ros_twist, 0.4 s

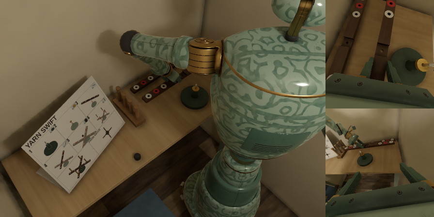R 290 -106 224, 50 71 -49, 82 -57 0, 110. L 402 319 74, 40 -40 -82, -70 -71 0, 36. Base. Camera -690 325 1261, 60 4 -80, 7 -100 0

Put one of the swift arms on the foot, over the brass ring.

right_twist: {linear: {x: 0.000, y: 0.000, z: 0.000}, angular: {x: 0.00, y: 0.00, z: 0.00}}
right_gripper: {position: 0.110}
left_twist: {linear: {x: -0.098, y: -0.110, z: 0.129}, angular: {x: -0.01, y: 0.00, z: 0.54}}
left_gripper: {position: 0.025}
cmd_vel: {linear: {x: 0.000, y: 0.000}, angular: {z: 0.000}}
